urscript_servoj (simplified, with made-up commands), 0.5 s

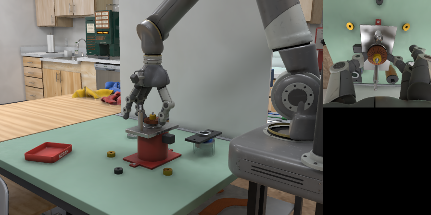R joints -20 12 -15 118 -12 59 -15, 503 49 146, 0 0 -100, 100 4 0, 51, tips 0 -38 175, 30 95 176, 0 36 178, -30 96 176. Torso joints 689. Camera -218 831 415, 64 -74 -22, -75 -66 1
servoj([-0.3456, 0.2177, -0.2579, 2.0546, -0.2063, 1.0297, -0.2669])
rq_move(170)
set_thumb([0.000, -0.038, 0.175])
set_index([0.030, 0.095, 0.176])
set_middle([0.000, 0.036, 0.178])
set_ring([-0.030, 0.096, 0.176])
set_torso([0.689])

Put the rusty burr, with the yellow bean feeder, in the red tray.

servoj([-0.3565, 0.1441, -0.2584, 1.9752, -0.2918, 1.2093, -0.2760])
rq_move(194)
set_thumb([0.000, -0.012, 0.167])
set_middle([0.000, -0.003, 0.164])
set_ring([-0.030, 0.095, 0.176])
